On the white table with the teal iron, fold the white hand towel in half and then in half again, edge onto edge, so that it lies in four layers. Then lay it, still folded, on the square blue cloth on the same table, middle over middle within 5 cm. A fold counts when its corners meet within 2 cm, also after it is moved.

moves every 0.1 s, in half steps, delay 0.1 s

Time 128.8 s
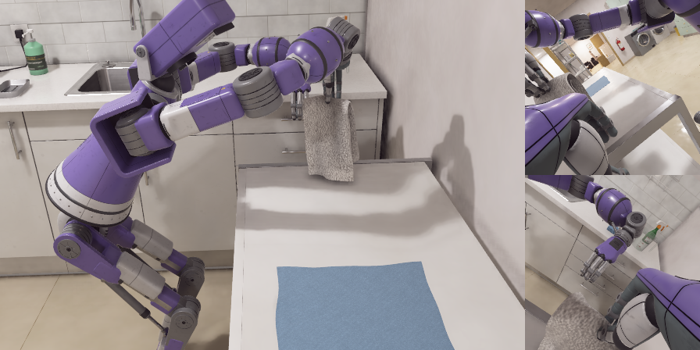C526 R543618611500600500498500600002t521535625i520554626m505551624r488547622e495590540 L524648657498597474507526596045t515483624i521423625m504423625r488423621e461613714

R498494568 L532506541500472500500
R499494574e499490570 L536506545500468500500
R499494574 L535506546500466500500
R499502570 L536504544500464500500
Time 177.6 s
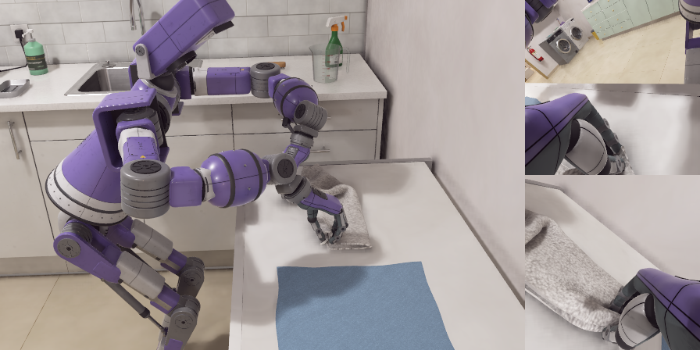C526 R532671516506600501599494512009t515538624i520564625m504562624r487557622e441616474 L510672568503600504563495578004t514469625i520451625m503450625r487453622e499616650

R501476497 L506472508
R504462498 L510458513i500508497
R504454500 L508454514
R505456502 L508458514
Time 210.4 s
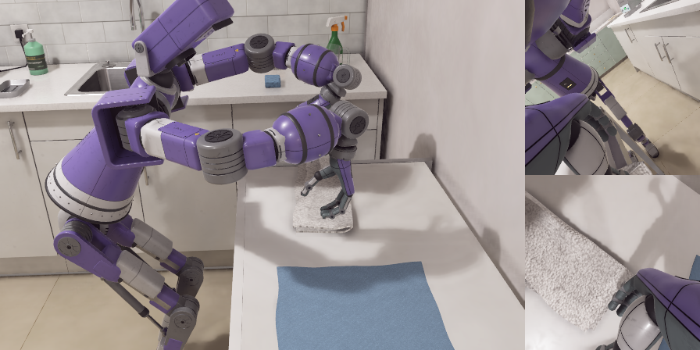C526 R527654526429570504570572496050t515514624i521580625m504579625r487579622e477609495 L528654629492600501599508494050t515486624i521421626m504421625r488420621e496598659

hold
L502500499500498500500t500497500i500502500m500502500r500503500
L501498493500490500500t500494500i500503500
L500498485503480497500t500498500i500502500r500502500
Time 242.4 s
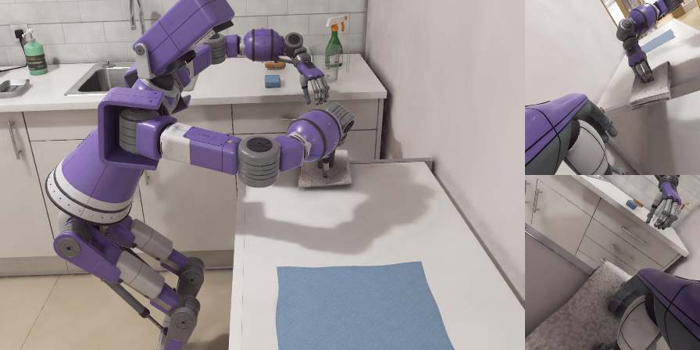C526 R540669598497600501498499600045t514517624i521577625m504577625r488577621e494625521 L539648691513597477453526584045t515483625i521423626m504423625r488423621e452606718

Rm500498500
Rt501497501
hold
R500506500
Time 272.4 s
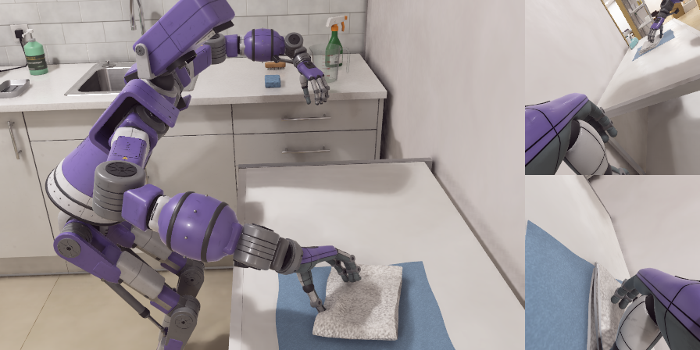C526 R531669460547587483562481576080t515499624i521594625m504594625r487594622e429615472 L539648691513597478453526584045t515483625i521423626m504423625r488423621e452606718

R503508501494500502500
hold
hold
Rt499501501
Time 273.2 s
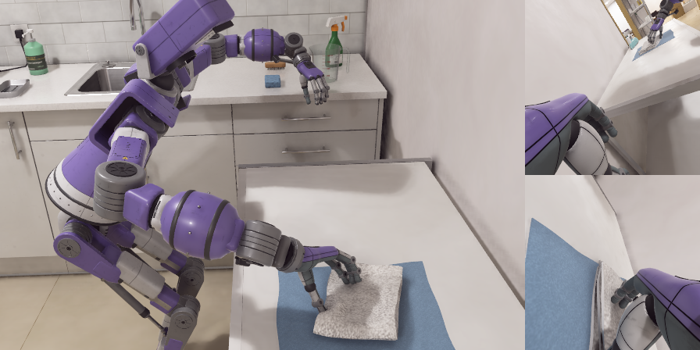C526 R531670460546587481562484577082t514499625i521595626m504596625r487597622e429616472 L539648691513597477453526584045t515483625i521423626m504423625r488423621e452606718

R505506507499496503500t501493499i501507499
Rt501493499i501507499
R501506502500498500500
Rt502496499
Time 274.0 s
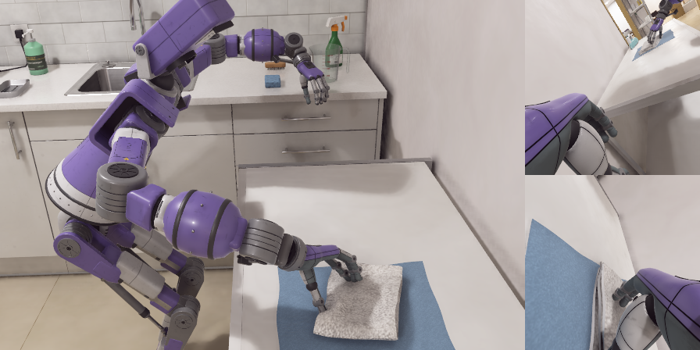C526 R532670461545587481561485578086t513498625i521599626m504598625r487595622e430616472 L539648691513597478453526584045t515483625i521423626m504423625r488423621e452606718

Rt502509501i500493501m500497500r500498500
Rt502506501m500498500
Ri500494500m500498500r500498500
Rt502502500r500498500
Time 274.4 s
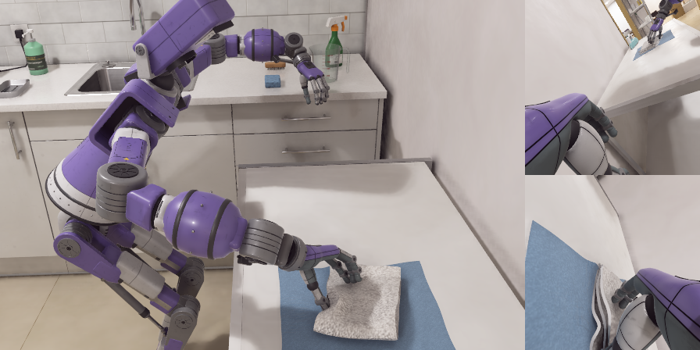C526 R532670461546587481561485578075t514504626i520595626m504594625r487593622e430616472 L539648691513597477453526584045t515483625i521423626m504423625r488423621e452606718

hold
Rt502502500m500499500
hold
Rt501497500i501501501m500503500r500503500
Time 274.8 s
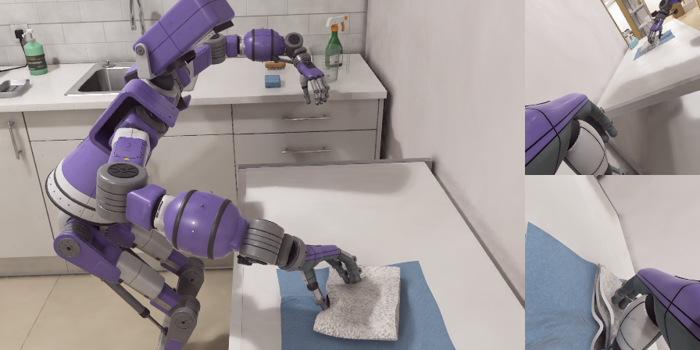C526 R532670461546587481561485578074t514504626i520594626m504593625r487592622e430616472 L539648691513597477453526584045t515483625i521423626m504423625r488423621e452606718

Rt501490499i501505500m500507500r500508500
Rt501487498i501507499m500509500r500510500
Rt502488498i501507499
Rt503491498i501506499
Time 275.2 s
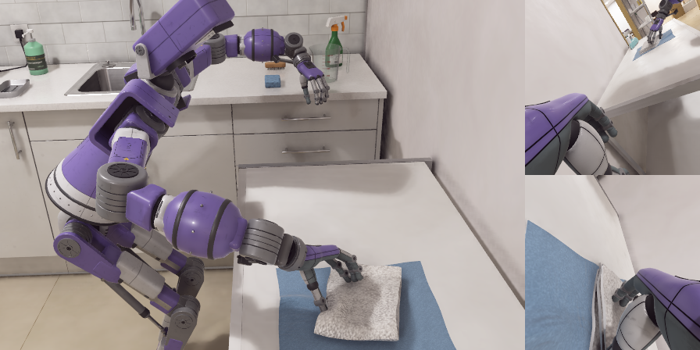C526 R532670461546587481561485578092t513494625i520601626m504602625r487602622e430616472 L539648691513597478453526584045t515483625i521423626m504423625r488423621e452606718

Rt503491498i501505499m500502500r500503500
R500504500i501504499
R498500501502500499500t503492498i501504499m500503500r500503500
R496490500507500495500
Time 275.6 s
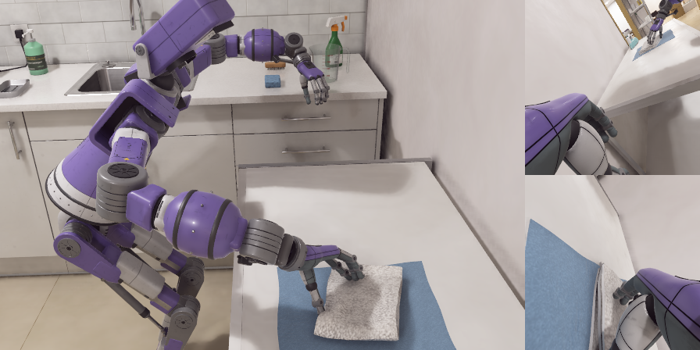C526 R532670461546587481561485578096t514488623i521605624m504604626r487605622e430616472 L539648691513597478453526584045t515483625i521423626m504423625r488423621e452606718

R487484501510500494500t503495498i501503499
R476484506508500494500t502499500i500501500
R472484510507500495500t499504502i500498501
R475472508
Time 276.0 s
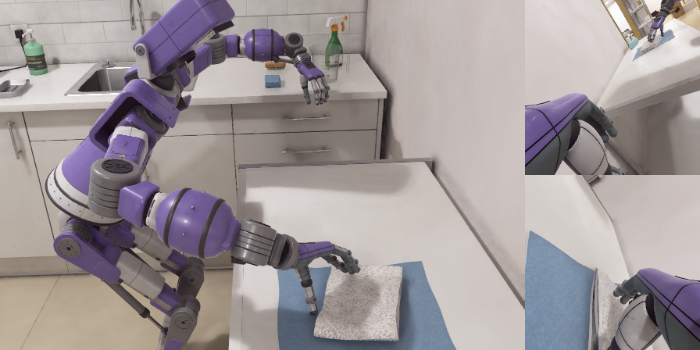C526 R528667462549586486560478577096t517485622i521607624m504605625r487606622e425612472 L539648691513597478453526584045t515483625i521423626m504423625r488423621e452606718

R488460507t498504501
R504454509495496504500
R520458516488492512500
R534466525477486523500
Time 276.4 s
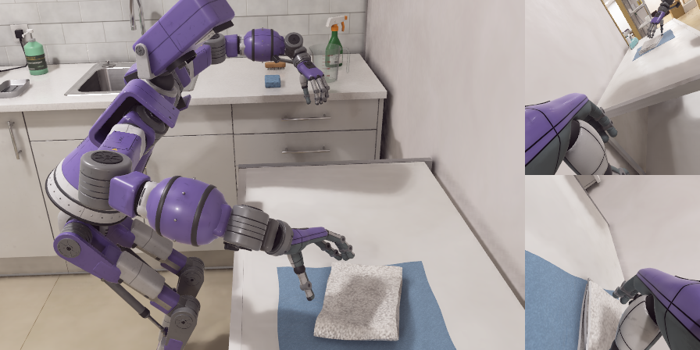C526 R528658464547587485558483579096t515489623i521605624m504605625r487606622e424610472 L539648691513597478453526584045t515483625i521423626m504423625r488423621e452606718

R542476528469484528500
R548482527463484531500
R550482527461484531500e613554526
R550482531462484533500
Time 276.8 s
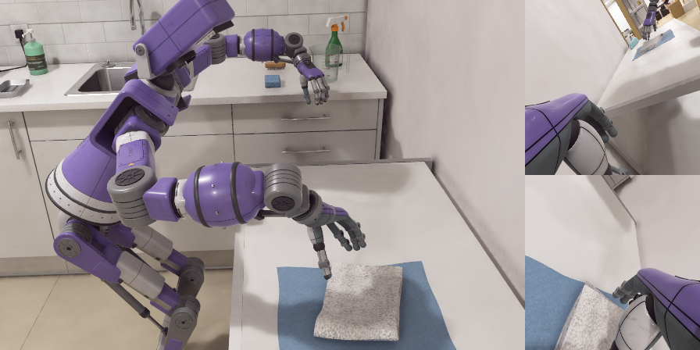C526 R536654470531590468549514586096t515489623i521605624m504605625r487606622e443622475 L539648691513597478453526584045t515483625i521423626m504423625r488423621e452606718

R549480534463484531500
R546484533465484530500
R539484527470486526500
R527490519478490520500
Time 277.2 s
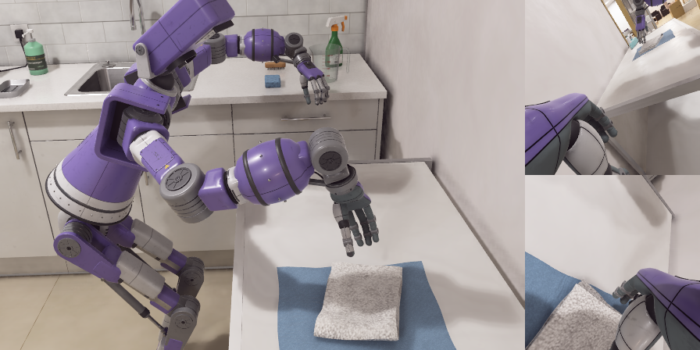C526 R545650475517585450534543584096t515489623i521605624m504605625r487606622e464623485 L539648691513597478453526584045t515483625i521423626m504423625r488423621e452606718

R515494511486494512500
R506498504
R503500501498498501500
hold
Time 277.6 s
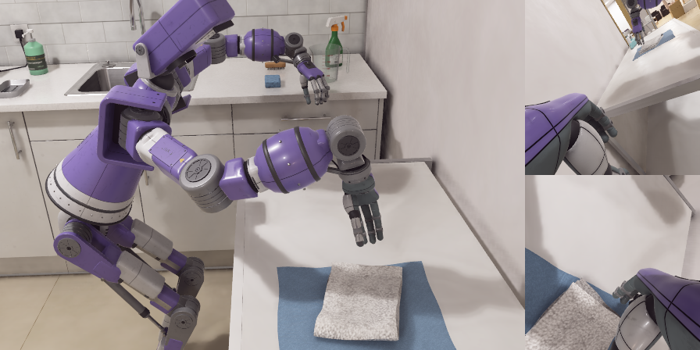C526 R547649476514583445528550582096t515489623i521605624m504605625r487606622e469621488 L539648691513597478453526584045t515483625i521423626m504423625r488423621e452606718

hold
R502500499502508499500t500509501i500496501m500496500r500496500
R506500498506518498500t500515501i500490501m500490500r500490500
R511500495511530495500t500516501i500488501m500488500r500489500
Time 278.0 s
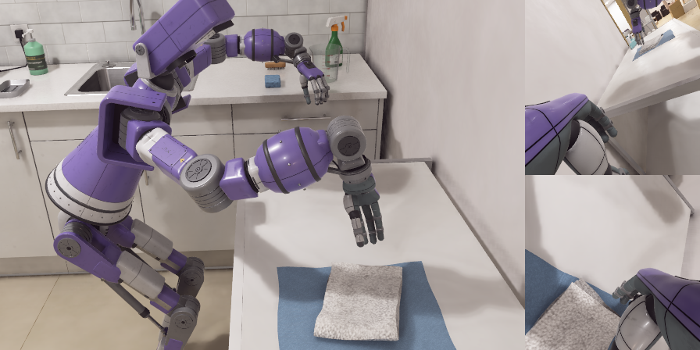C526 R548650476511583446533548581089t515496624i521600626m504601625r487601622e470621488 L539648691513597478453526584045t515483625i521423626m504423625r488423621e452606718

R515502494514538492500t500513500i500488500m500488500r500489500
R517502493516542491500t500513500i500489500m500488500r500489500
R515502494517546493500t500513500i500489500m500488500r500488500
R517502493517546493500t500507500i500489500m500488500r500488500
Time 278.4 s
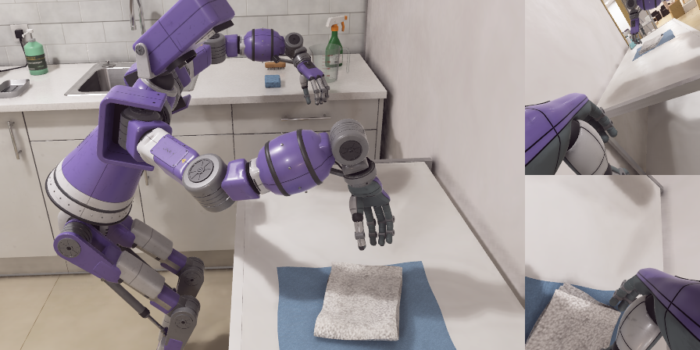C526 R550650475501589454558537572057t515513624i521585626m504586625r487587622e471622489 L539648691513597478453526584045t515483625i521423626m504423625r488423621e452606718

R517502493517548493500t500504500i500490500m500490500r500489500
R516504491517546493500t500502500i500495500m500495500r500495500
R516504491516546491500t500499500i500499500m500499500r500496500
R516504491514546492500t500507499i500496499m500498499
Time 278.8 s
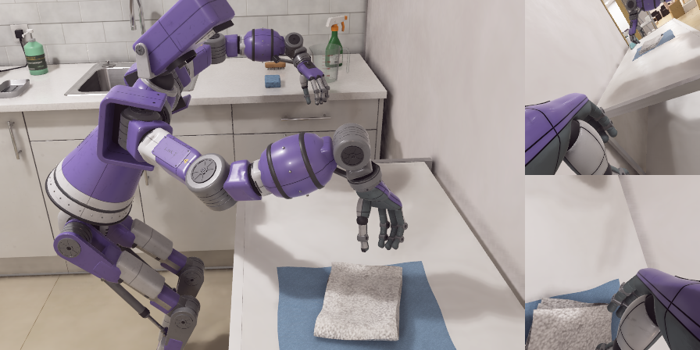C526 R553651474492594466581526553045t515517624i521577626m504577625r487577622e472622490 L539648691513597478453526584045t515483625i521423626m504423625r488423621e452606718

R516506491512548493500t500499500i500498500m500499500
R518508492511548491500t500507499i500494499m500497499
R520510492509548490500t500498500i500501500m500499500e494504496
R520508492506548489500
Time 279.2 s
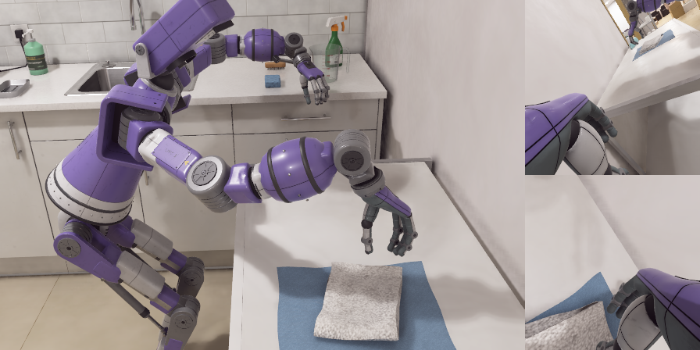C526 R557653473488597478595518524037t515521624i521573625m504575625r487576622e472623490 L539648691513597478453526584045t515483625i521423626m504423625r488423621e452606718

R520508490506548489500t500497501
R518512490507548491500
R518512490507548491500
R518512490507544491500
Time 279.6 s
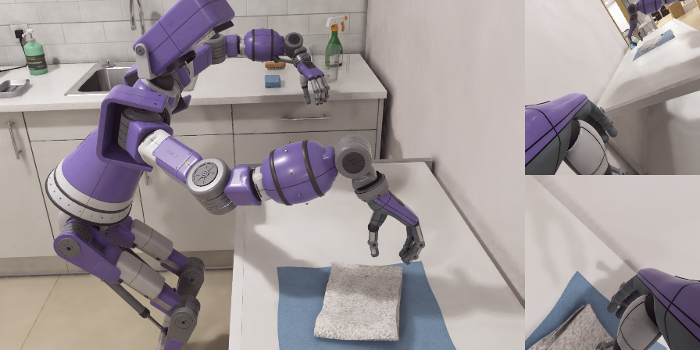C526 R561655471488598487599510490042t515518625i521575625m504575625r487576622e472625491 L539648691513597478453526584045t515483625i521423626m504423625r488423621e452606718

R515510494505540491500
R511508495504530494500
R507506497503520497500
hold
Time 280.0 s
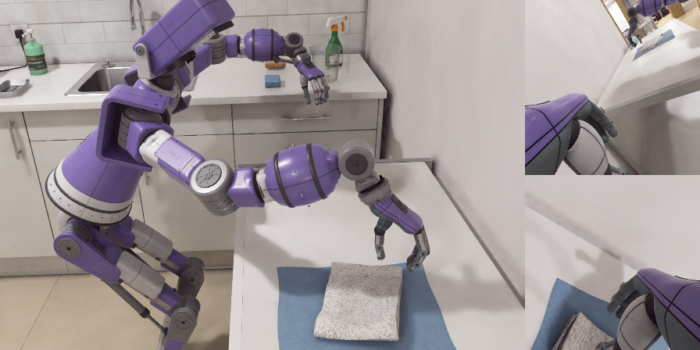C526 R563657470490599492595507469042t515518625i521575625m504575625r487576622e474626492 L539648691513597478453526584045t515483625i521423626m504423625r488423621e452606718

R502500499
hold
hold
R503508503500496506500t500504500i500498500m500498500r500497500
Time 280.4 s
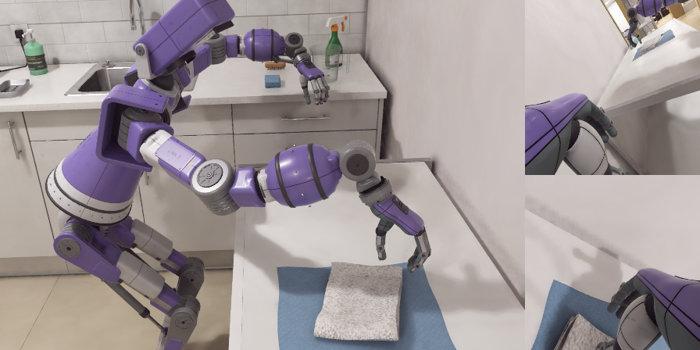C526 R563657470490599493594507468042t515518625i521575625m504575625r487576622e474626492 L539648691513597478453526584045t515483625i521423626m504423625r488423621e452606718

R505518507503490512500i500499500m500500501r500496500
R510528513504484520500t501510499i500495500m500498500
R511532515506480524500t500501500i499500500m500500501
R510530513505480522500t500507498i500496499m500497499
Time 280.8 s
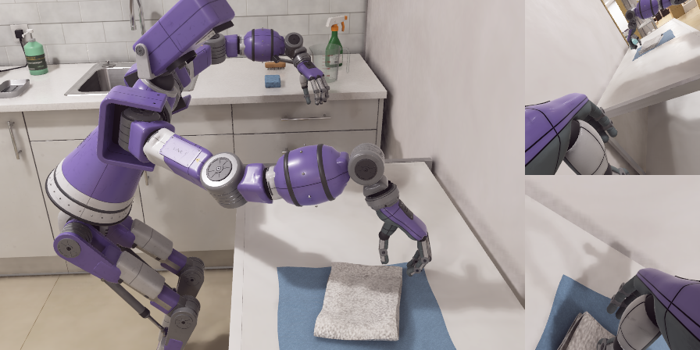C526 R565661472479598494596519478033t516525624i521572625m504574625r487572622e482622500 L539648691513597478453526584045t515483625i521423626m504423625r488423621e452606718

R506524510504486516500t499497500i500499500m500498500
R504520505502492510500
R502518504
R500518500
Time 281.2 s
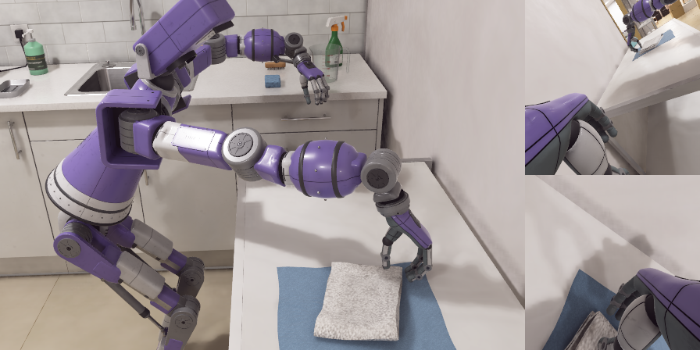C526 R565666474472596494595527485033t515523624i521571625m504572625r487572622e490615511 L539648691513597478453526584045t515483625i521423626m504423625r488423621e452606718

R499520498
R499514498
hold
hold
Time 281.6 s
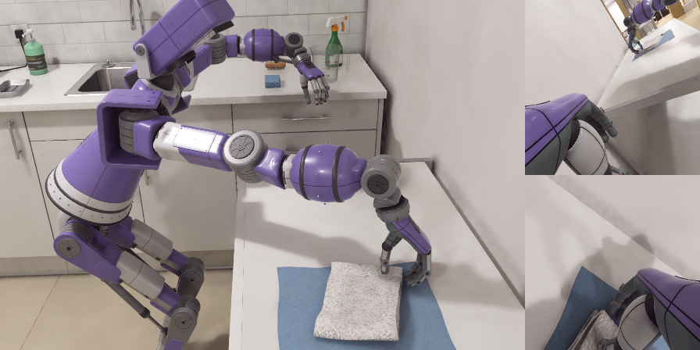C526 R565668474471596494595527485034t515522624i521571625m504572625r487572622e489617510 L539648691513597478453526584045t515483625i521423626m504423625r488423621e452606718

hold
Rt500502500i500499500m500498500r500498500
R497498499t501503500m500499500r500494500
R496498500t501509498i500495499m500497499
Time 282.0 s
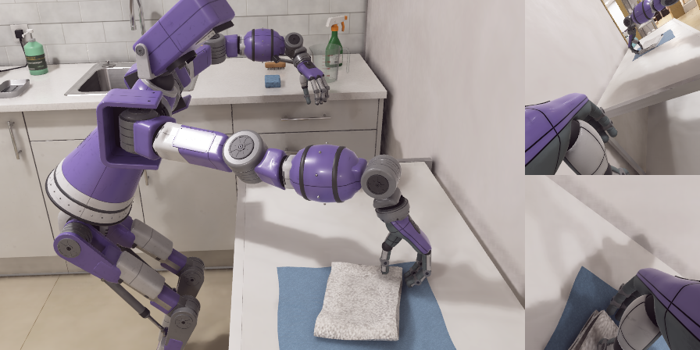C526 R565668474471596494595527485032t515524624i521570625m504571625r487570622e489618509 L539648691513597478453526584045t515483625i521423626m504423625r488423621e452606718

R494498500t500503500i500496500m500495500
R494498502t500503500i500496500
R494498500i500500501m500500501r500498500
Rt501510498i500495499m500498499r500497500
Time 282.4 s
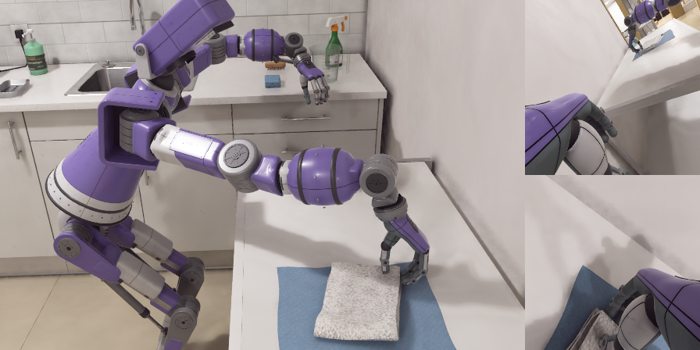C526 R564668474472596494595527485023t515528624i521566625m504566625r488566622e486621505 L539648691513597478453526584045t515483625i521423626m504423625r488423621e452606718

R496498500t501518495i499490497m500495498r500496500
R496496502t501518495i499489497m500494498
R496496502t501512496m500495499r500497500
R496496502i500495499
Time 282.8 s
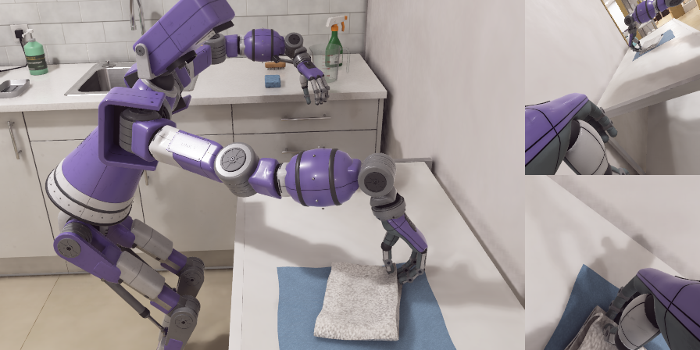C526 R563667474472596494595527485004t516542621i520559623m504561624r488562622e485622504 L539648691513597478453526584045t515483625i521423626m504423625r488423621e452606718

R496494500t501508497i500494498m500497499r500497500
Ri500493498
R497496499t501509497m500498500r500498500
R496496502m500498500r500498500
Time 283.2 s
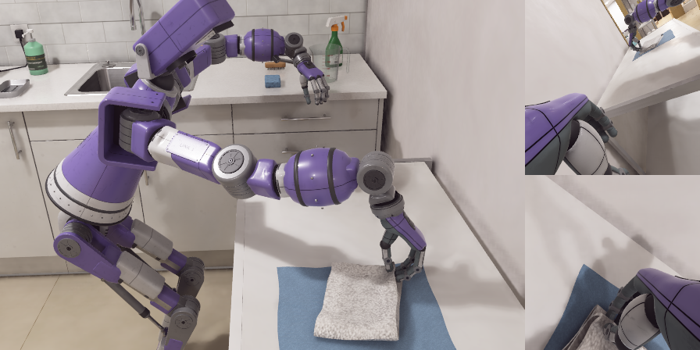C526 R562666474472596494595527485002t516542621i521559624m504559623r488559622e484622503 L539648691513597478453526584045t515483625i521423626m504423625r488423621e452606718

R496494502i500492498
R498496501t501509497m500498500r500498500
R500496500i500491498
Rt501511496m500498500
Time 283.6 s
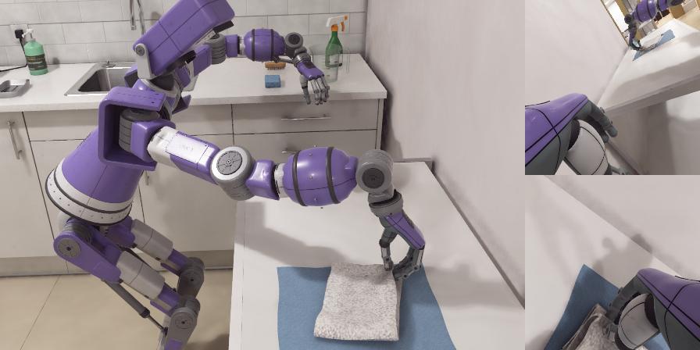C526 R562665474472596494595527485001t517542622i521559624m504558624r488557622e483622502 L539648691513597478453526584045t515483625i521423626m504423625r488423621e452606718

R500496500i499490497m500497499r500499500
R502494499r500498500
R504492498t501512495
R506490498i500490497
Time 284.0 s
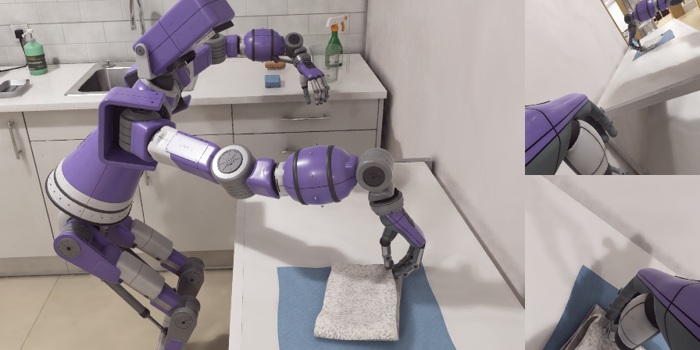C526 R562664474471596494595527485001t516542622i520559625m504556623r488555622e484621503 L539648691513597478453526584045t515483625i521423626m504423625r488423621e452606718

R506488498
R504488498
R504490498t501513495m500497499r500499500
hold
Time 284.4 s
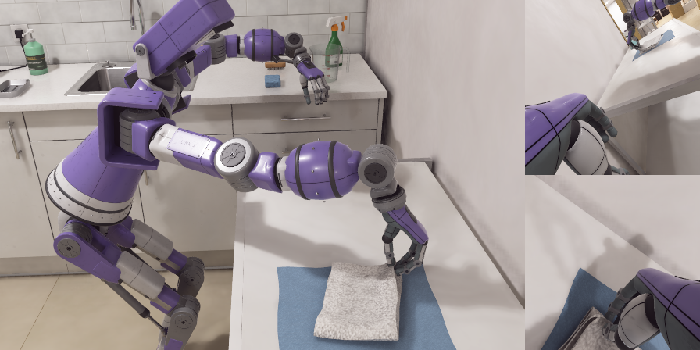C526 R563662474472596494595527485001t517541622i521558625m504556623r488554622e486618505 L539648691513597478453526584045t515483625i521423626m504423625r488423621e452606718

hold
R500500500i499489497
Ri499489496
Rt501514495
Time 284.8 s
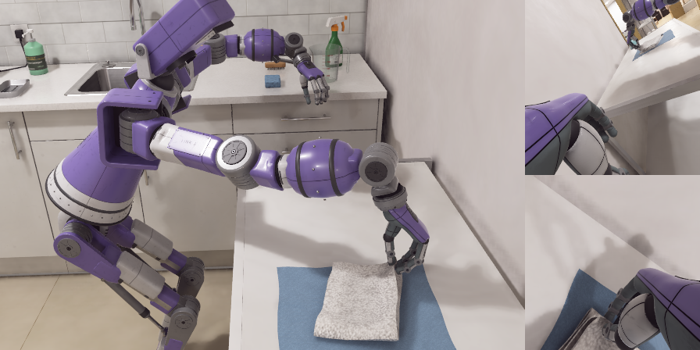C526 R563662474472596494595527485000t516541622i521558625m504555623r488554622e486618505 L539648691513597478453526584045t515483625i521423626m504423625r488423621e452606718

R501496502r500499500
R501492502i500489496
R503488503t501514494m501497499
R503488503
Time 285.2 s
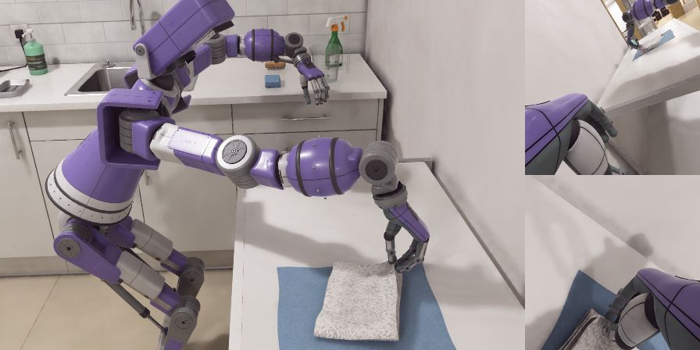C526 R564660474471596494595527485000t517542623i521559625m504556624r488553622e487617506 L539648691513597478453526584045t515483625i521423626m504423625r488423621e452606718

R504488505i499488496
R502490504
R502488504
R501490502
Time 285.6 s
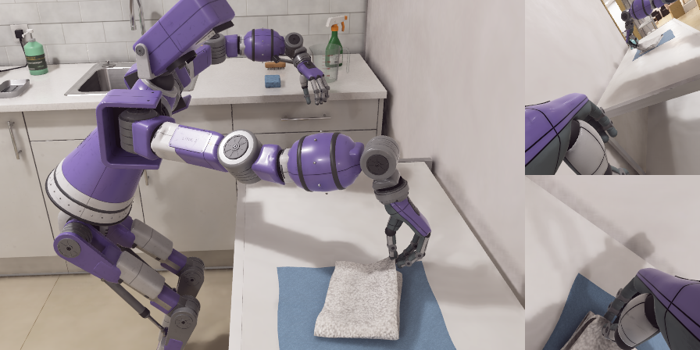C526 R564658475471596494595527485000t517542623i521558625m505555624r488553622e487615507 L539648691513597478453526584045t515483625i521423626m504423625r488423621e452606718

R501494502t500515494m500497499
R501498502r500499500
hold
Rm500496499
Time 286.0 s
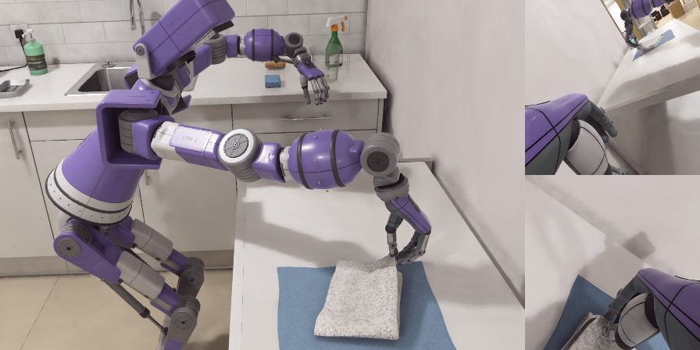C526 R564657475471596494595527485000t517542623i521558626m504555624r488552622e488615507 L539648691513597478453526584045t515483625i521423626m504423625r488423621e452606718

Ri499487496
hold
R502504499499500498500i499487495
R502508499498500496500t501517493r500499500
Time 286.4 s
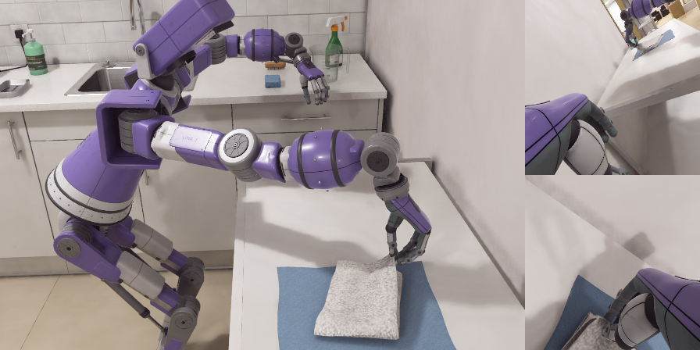C526 R564657475472596494595527485000t516541623i521558626m504554624r488552622e487615507 L539648691513597478453526584045t515483625i521423626m504423625r488423621e452606718

R503514497500500494500
R504514498500500494500
R504516498500500494500
R504516498500500494500
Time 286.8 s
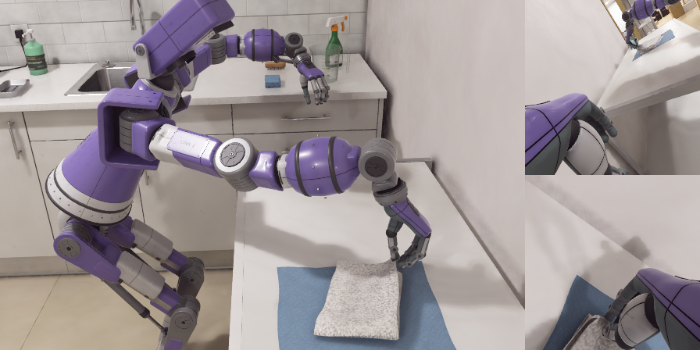C526 R565660475476597493596523485000t516541623i521558626m504554624r488551622e485620503 L539648691513597478453526584045t515483625i521423626m504423625r488423621e452606718

R503518497500500494500
R503518497m500496498
R502516499498500496500
R503512501
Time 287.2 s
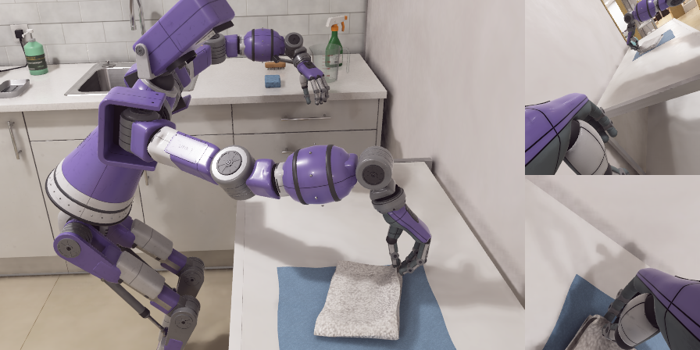C526 R566664474479598493597520484000t516542623i520558626m504554624r488551622e483623501 L539648691513597478453526584045t515483625i521423626m504423625r488423621e452606718

R502510499
R502506499
R504504498t500511496i500490496m500498499r500502500
R504502500t499501499i500496498m500502500r500506500
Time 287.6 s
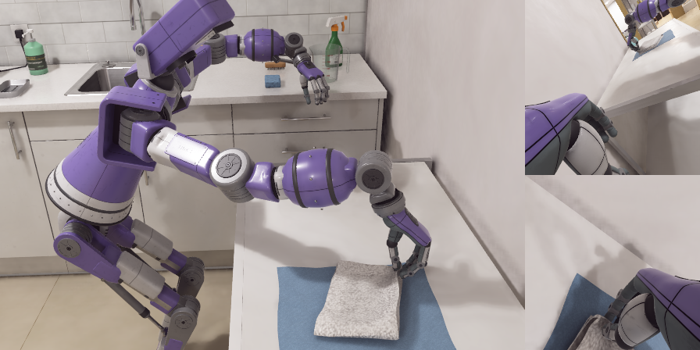C526 R566665474480598493597519484000t516541623i521558626m504555624r488551622e483624502 L539648691513597478453526584045t515483625i521423626m504423625r488423621e452606718

R506502500501500497500t499492501i500503500m500506501r500511500
R508500499i500501500m500505501r500507500
R508500499t499487502i500507500m500509501r500509500
R506498500498500496500t500494501i500502500m500503500r500502500
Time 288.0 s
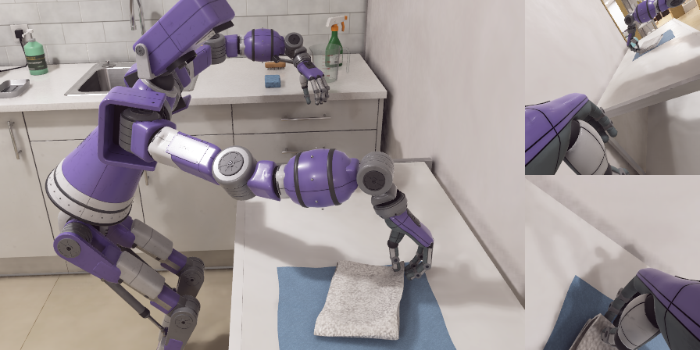C526 R568665474481598493597518484012t515534624i521560626m504561625r488561622e485623503 L539648691513597478453526584045t515483625i521423626m504423625r488423621e452606718

R506498500t500492500i500507500m500507500r500507500
R506498498498500496500t500499500i500501500m500501500r500502500
R506496500500500496500t500494500i500507500m500506500r500507500
R506494500500500494500t500499500i500502500m500502500r500502500
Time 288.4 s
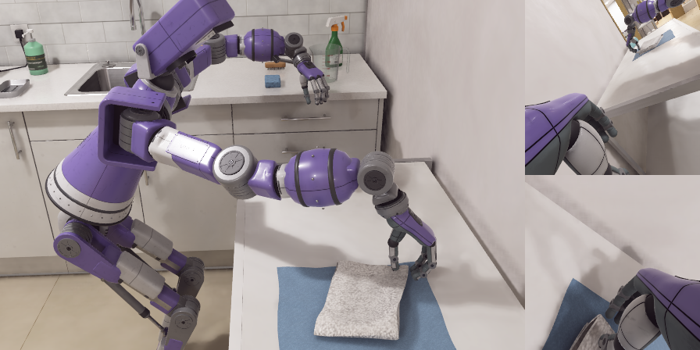C526 R569665474484598492598515484023t515528625i521566625m504566625r488566622e484623503 L539648691513597478453526584045t515483625i521423626m504423625r488423621e452606718

R506492498t500493500i500507500m500507500r500507500
R506488498498500496500t500499500i500501500m500501500r500501500
R504476500t500493500i500506500m500506500r500506500
R498464501t500493500i500506500m500506500r500506500
